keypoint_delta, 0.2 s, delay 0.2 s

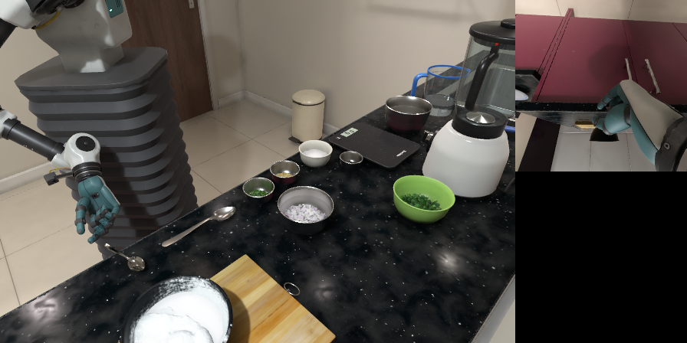R -406 526 519, 17 0 -99, 35 93 6, 8, tips 15 30 124, 16 63 125, 6 44 74, -10 40 66, -21 39 59. Camera 544, -3 58 81, 100 5 0

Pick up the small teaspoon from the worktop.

R500513501556508514548520519t500500501i500500500m500500500r500500500l500500500
